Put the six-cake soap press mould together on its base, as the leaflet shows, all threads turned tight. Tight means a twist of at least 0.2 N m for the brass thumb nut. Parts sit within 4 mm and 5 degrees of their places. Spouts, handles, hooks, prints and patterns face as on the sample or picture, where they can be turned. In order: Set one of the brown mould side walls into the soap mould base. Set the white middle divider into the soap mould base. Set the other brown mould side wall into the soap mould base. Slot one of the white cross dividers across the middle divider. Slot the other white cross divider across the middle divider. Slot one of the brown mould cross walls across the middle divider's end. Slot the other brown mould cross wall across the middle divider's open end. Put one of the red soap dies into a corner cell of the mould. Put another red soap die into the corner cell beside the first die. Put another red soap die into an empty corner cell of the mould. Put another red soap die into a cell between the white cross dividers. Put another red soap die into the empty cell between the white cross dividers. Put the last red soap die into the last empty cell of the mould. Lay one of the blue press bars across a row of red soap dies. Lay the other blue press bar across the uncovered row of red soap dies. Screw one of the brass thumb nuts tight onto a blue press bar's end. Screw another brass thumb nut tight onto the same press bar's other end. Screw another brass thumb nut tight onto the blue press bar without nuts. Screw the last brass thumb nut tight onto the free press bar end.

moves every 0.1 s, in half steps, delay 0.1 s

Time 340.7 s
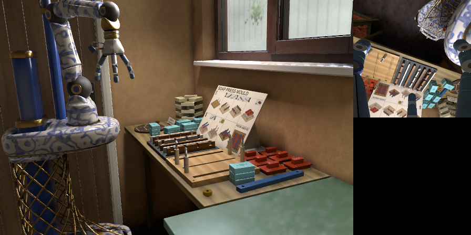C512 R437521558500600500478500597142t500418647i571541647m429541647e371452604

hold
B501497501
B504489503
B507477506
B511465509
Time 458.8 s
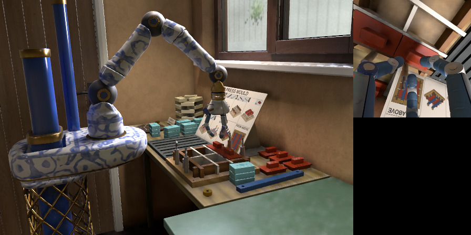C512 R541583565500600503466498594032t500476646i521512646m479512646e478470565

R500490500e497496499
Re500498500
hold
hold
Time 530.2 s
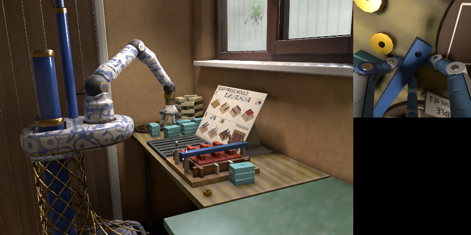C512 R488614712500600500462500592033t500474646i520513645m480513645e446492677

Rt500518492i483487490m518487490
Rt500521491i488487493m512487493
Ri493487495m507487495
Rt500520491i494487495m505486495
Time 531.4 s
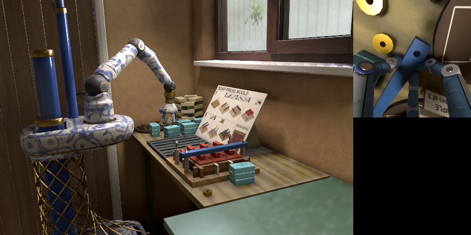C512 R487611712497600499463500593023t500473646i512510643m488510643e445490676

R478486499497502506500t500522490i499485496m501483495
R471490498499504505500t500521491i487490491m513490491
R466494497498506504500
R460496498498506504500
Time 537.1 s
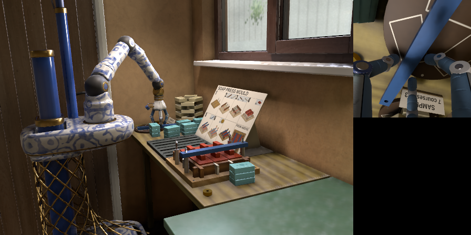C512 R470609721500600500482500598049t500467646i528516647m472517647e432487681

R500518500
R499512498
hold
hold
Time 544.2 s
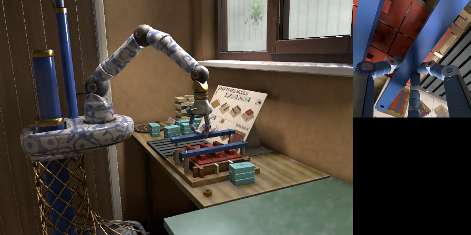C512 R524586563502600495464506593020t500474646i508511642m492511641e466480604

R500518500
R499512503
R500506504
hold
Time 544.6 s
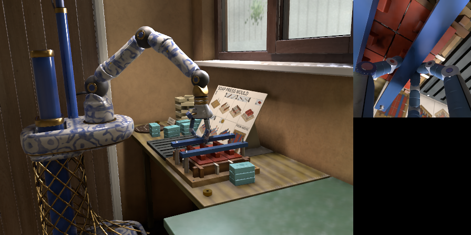C512 R524590564502600495464506593020t500474646i508511642m492511641e467482604

R500500500
R501500497
R499500494
R497500495
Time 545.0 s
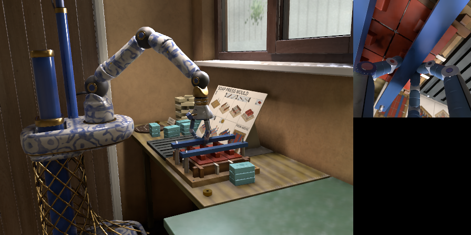C512 R524590563502600495464506593020t500474646i508511642m492511641e467482604

R497502499
R499506503
R499508503
R501504502
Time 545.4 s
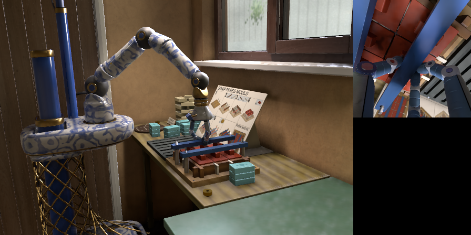C512 R524592563502600495464506593020t500474646i508512642m492512641e467483603

hold
hold
hold
R498500501t500510496i496494497m504494497
Rt500501500i499500500m501500500
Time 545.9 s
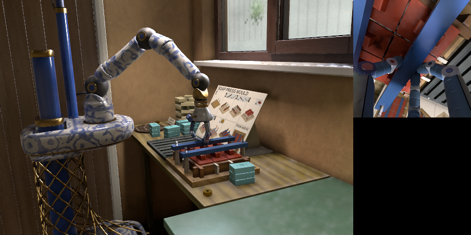C512 R524592563502600495464506593020t500474646i508512642m492512641e468483603

Rt500499500i501500500m499500500
Rt500499500i502501500m498501500
Rt500498499i503501500m497501500
Rt500498499i503501500m497501500
Rt500493500i513504503m488504503
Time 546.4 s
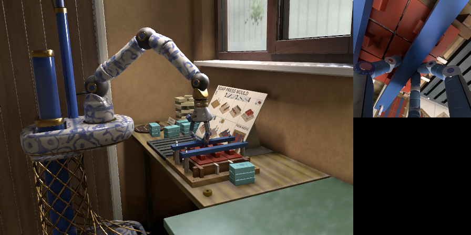C512 R524592563502600495464506593026t500471646i510513642m490513641e468483603

Rt500495501i514503504m486503504
Rt500498501i513503504m487503504
Rt500501500i508501502m491501502
Ri505500501m495501501
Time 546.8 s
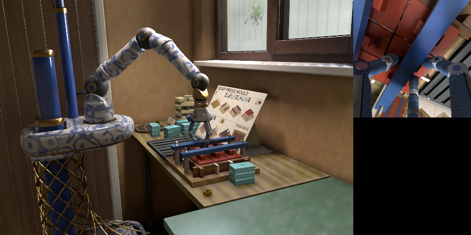C512 R524592563502600495464506593045t500466647i524516646m476516645e468483603

Rm497500501
Rm498500501
hold
hold
R500488500
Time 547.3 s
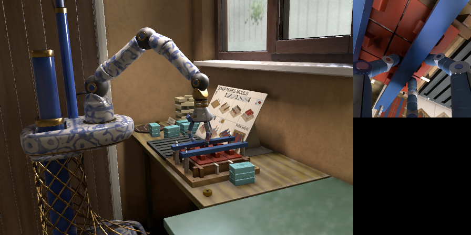C512 R524592563502600495464506593049t500467646i528516646m472517647e468483603

R499476503t500502500i498499500m502498500
R497470511m503498499
R492470526t500508498i490494497m511494497
R486478550t500503500i498499500m502499500
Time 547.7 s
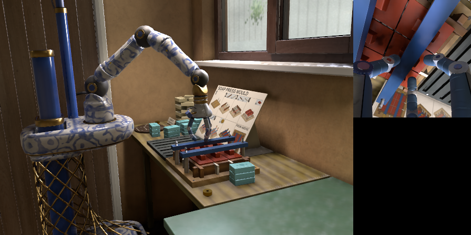C512 R523587566502600494464506593042t500470646i525514646m475514646e465479605

R479484575503500501500t500506499i492495498m508496498e477468544
R472488593t500499501i503502501m497502501e474468550
R470490602i503502501m497502501e471468552
R467494605504500502500e468470549
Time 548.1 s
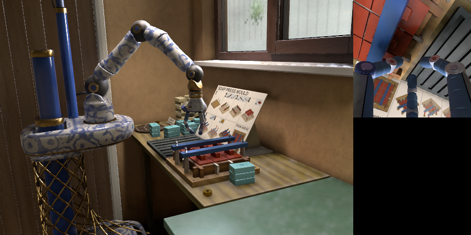C512 R518584584502600495464505593037t500473646i523513646m477513646e459472615

R468498607
R466504608
R466506608
R465506606504500502500
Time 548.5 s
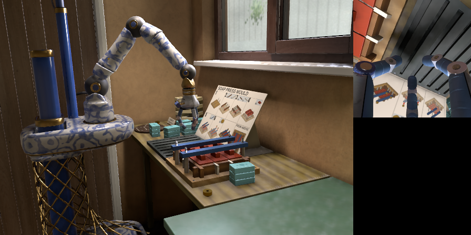C512 R511585607502600497464504593040t500472646i524514646m475514646e453467625

R467506605
R467506605504500502500
R467508605
R467508605504500502500e480498544
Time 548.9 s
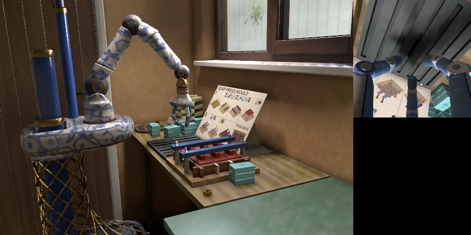C512 R504586629500600499464502593040t500472646i524514646m475514646e448465633

R467508605e481500546
R467508605e482502543
R467508605503500501500e482502541
R467508605504500502500e485506541
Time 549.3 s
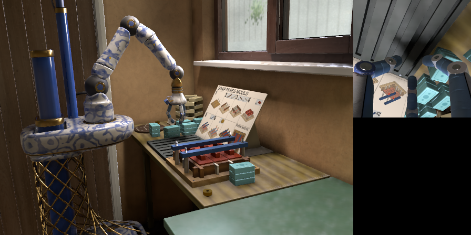C512 R497588651500600500464500593041t500472646i524514646m475514646e444466643

R468506607e483508542
R466506608503500501500e483510542
R465508606504500500500e483512542
R467508605e486514543
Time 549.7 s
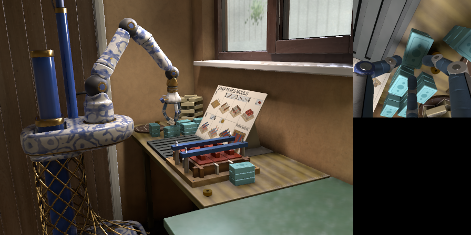C512 R490590674499600502464498593041t500472646i524514646m475514646e440468652

R467508605504500502500e487518545
R467510605e486522548
R466512604e486524550
R467514605e486528550
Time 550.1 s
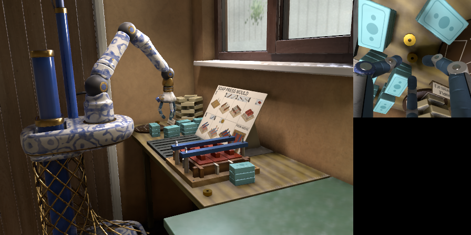C512 R484592696498600503464497593041t500472646i524514646m475514646e437472663

R467518605e486532550
R466520604503498501500e484536551
R466520604
R466522604
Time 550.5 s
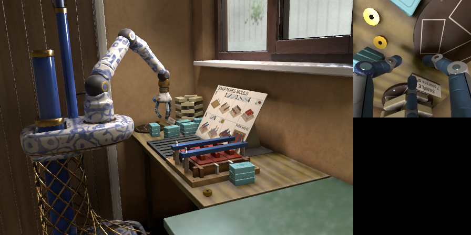C512 R477596718497600503463496593041t500472646i524514646m475514646e434480674

R466522604
R466522604
R467522601
R469520597
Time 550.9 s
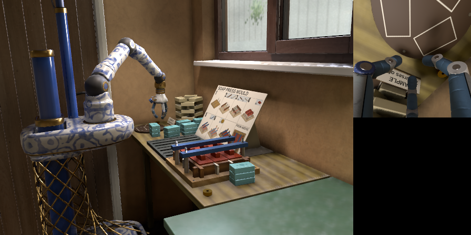C512 R470600740497600503464496593041t500472646i524514646m475514646e431492685

R471518589
R477516574
R481512558
R488508539
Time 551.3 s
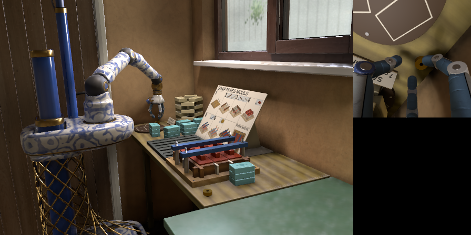C512 R465604756498600503463496593041t500472646i524514646m475514646e429505692

R493506523
R497502511
hold
hold
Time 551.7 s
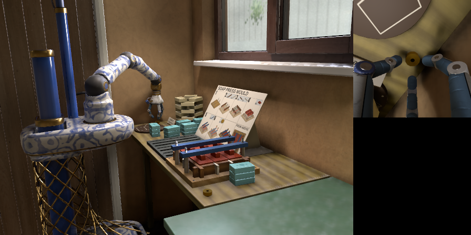C512 R464605760498600504464496593041t500472646i524514646m475514646e429508693

hold
R500510500
R499522503
R499532503
R499532503502502499500e493520509
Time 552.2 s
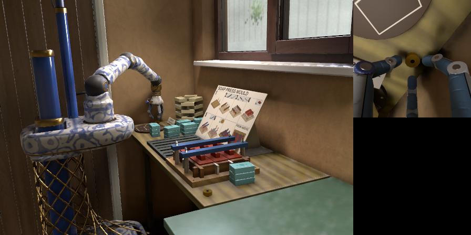C512 R464608760498600504463496593041t500472646i524514646m475514646e430510694

R501526502
R500522500
hold
R500504500
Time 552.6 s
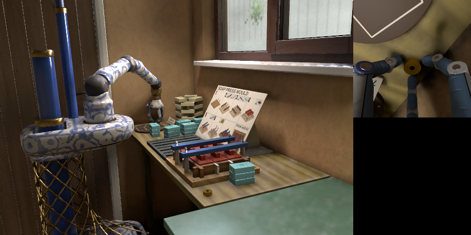C512 R464613760498600504464495593041t500472646i524514646m475514646e429513695

hold
Rt500504500i496498500m504498500
hold
Rt500505500i496498500m504498500
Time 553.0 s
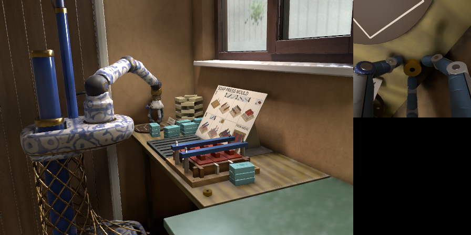C512 R464613760498600504464495593035t500475646i522513646m478513646e429513695

Rt500504500i496498500m504497500
Rt500504500i496498500m504498500
Rt500504500i496498500m504497500
Rt500501500i499499500m501499500
Rt500504498i495497497m506497497
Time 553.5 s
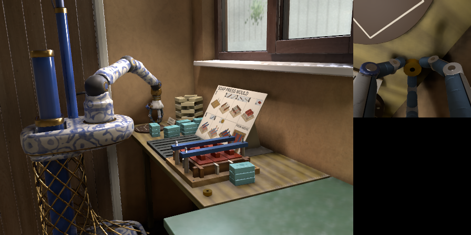C512 R464613760498600504464495593028t500478647i519511647m481511647e429513695

Rt500508497i490494495m510494495
Rt500510496i488493494m512493494
Rt500509496
hold
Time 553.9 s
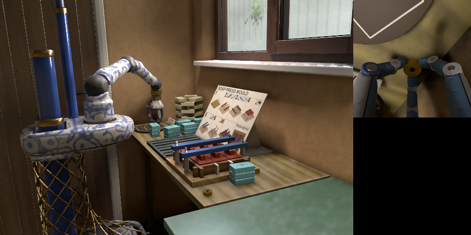C512 R464613760498600504464495593025t500480646i518511646m482511646e429513695

hold
R501486497
R502476492
R505470476500498500500
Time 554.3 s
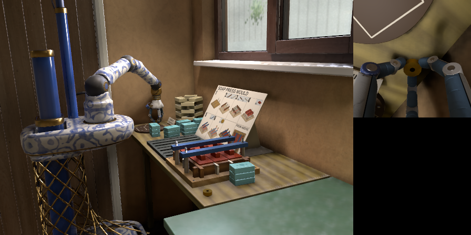C512 R464611760498600505464495593025t500480646i518511646m482511646e429511695

R509472455
R514468429498496501500
R518464408497496499500
R521460397497496499500
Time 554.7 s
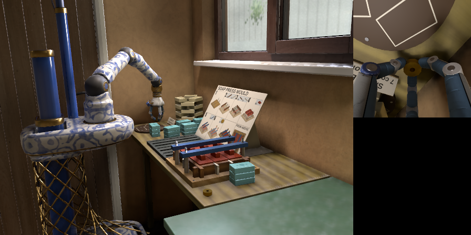C512 R466605746498600504462495592025t500480646i518511646m482511646e429497688

R521460394498496501500
R520462393498494501500
R520462393497494499500e501434443
R519464391497494499500e500440444
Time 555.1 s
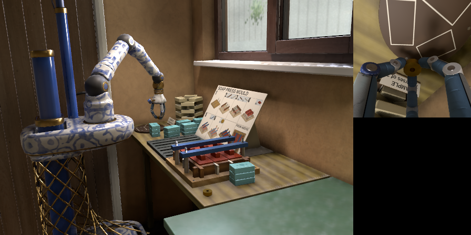C512 R470597724498600504459496591025t500480646i518511646m482511646e431481676

R521468390e505446441
R520474388498496501500e507452440
R520478388498494501500
R519482387497494499500
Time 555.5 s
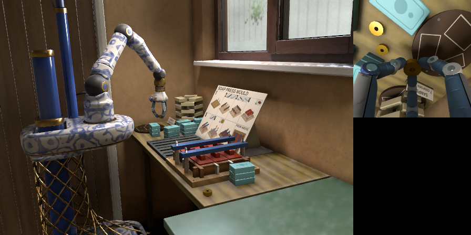C512 R474591701498600504455496589025t500480646i518511646m482511646e432470663

R519484387497496499500
R517486388497496499500
R517488388498496501500
R517490388498494501500
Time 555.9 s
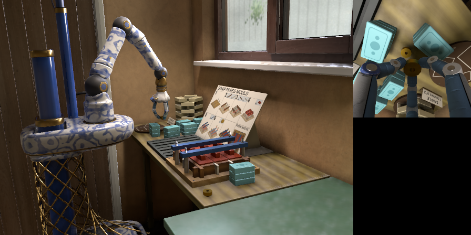C512 R477589678499600504452496588025t500480646i518511646m482511646e434463650

R519488387
R517488388497496499500
R517488388497494499500e500486456
R517490388e500490461
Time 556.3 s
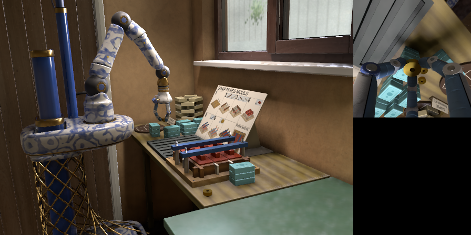C512 R481586654499600503449497586025t500480646i518511646m482511646e434459639

R517490388498496501500
R517488388497494499500
R517488388497494499500
R517488388
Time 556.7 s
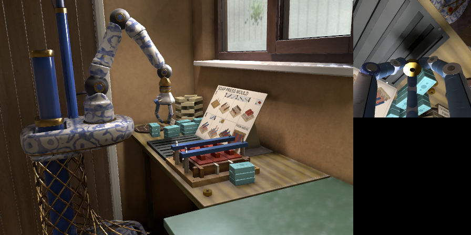C512 R484584630499600503446497584025t500480646i518511646m482511646e435458629

R517488388498496501500
R517490388497494499500
R518490389
R517490388499496498500
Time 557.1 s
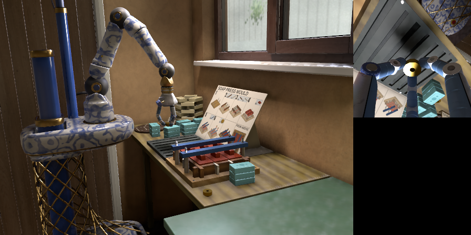C512 R488582607499600502443498582025t500480646i518511646m482511646e438458621

R517488388500494500500
R517490388e526514469
R517492388497496499500
R515496389
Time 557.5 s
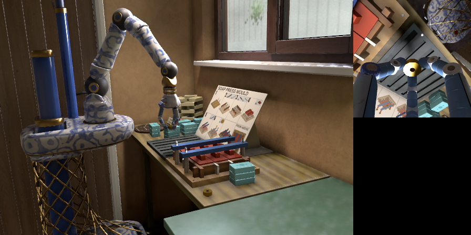C512 R491580583499600502440498580025t500480646i518511646m482511646e443461613

R515496389497498499500e521518437
R517498395e512520423
R515500403e507520421
R512502418e502520433
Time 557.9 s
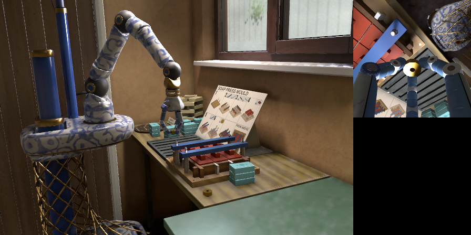C512 R494580561499600501440498580025t500480646i518511646m482511646e446465598

R511502436e500518444
R507502456e498514462
R504500475e497508476
R503500489
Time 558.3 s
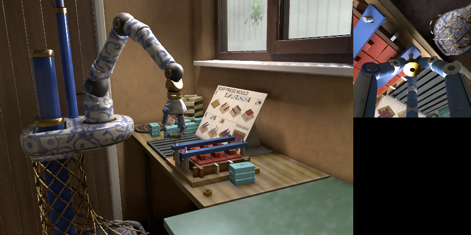C512 R496580551499600501440498580025t500480646i518511646m482511646e446468589

hold
hold
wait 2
R498502501
R498508501499498498500
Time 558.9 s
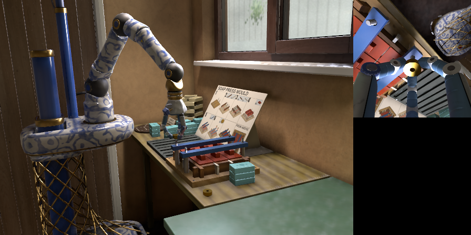C512 R496580550499600501440499580025t500480646i518511646m482511646e446468589

R498510501e494502490
R498510501e494502485
R500510500e497504488
R500510500e498504489
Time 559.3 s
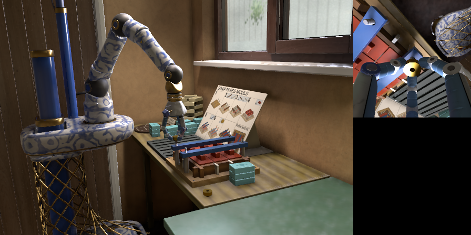C512 R495583550500600500439500579025t500480646i518511646m482511646e445469587

R500510500e498504489
R500510500e498504489
R500510500
R500510500
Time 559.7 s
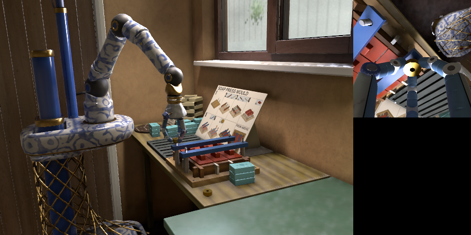C512 R496585550500600500439500579025t500480646i518511646m482511646e445470585

R500510500
R500510500
hold
R500498500
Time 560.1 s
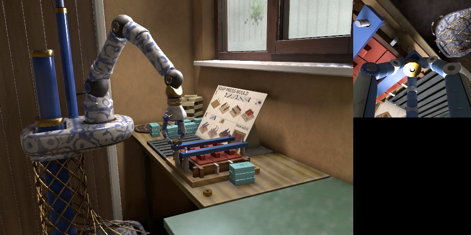C512 R495587550500600500439500579025t500479646i518511646m482510646e446470584

hold
hold
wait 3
R500500500499546498500
R498500501499592498500
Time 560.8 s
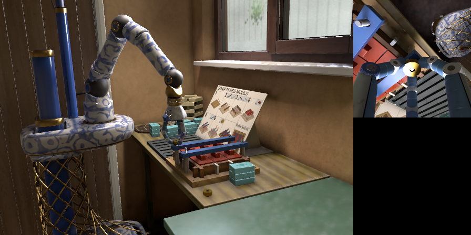C512 R495586550500600500448500586025t500479646i518510646m482511646e446470585

R498500501500612500500
R500500500500612500500
R500500500498612501500
R500500500498612501500
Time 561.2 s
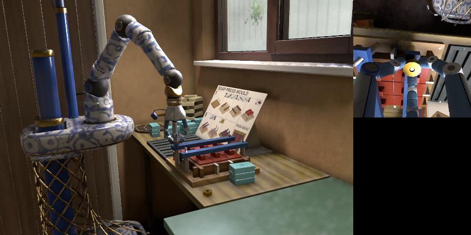C512 R495586550500600500527500596025t500479646i518510646m482510646e449470590

R500500500501612502500
R500500500500612500500
R500500500500612500500
R498500501500612500500e523508531
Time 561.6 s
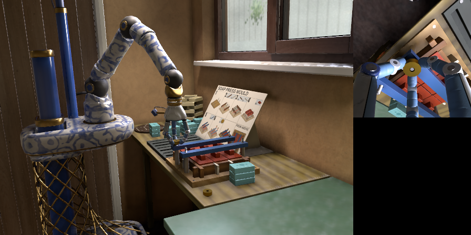C512 R496586550500600500588500547025t500479646i518510646m482510646e453471595

R498500501500612500500i489495496m510493495
R500500500498612501500
R500500500500612500500
R500500500500612500500
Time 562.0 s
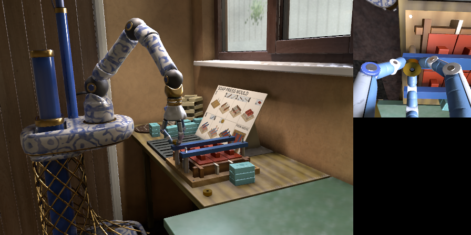C512 R496587550500600500595500468025t500479646i518511646m482510646e458473602

R500500500500612500500
R500500500500612500500
R500500500500614500500
R500500500498614501500e527522533
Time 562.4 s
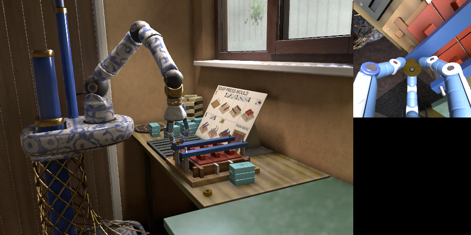C512 R496587550500600500541500409025t500479646i518511646m482510646e462476607

R498500501498612501500
R498500501500612500500
R500500500500612500500
R500500500500612500500
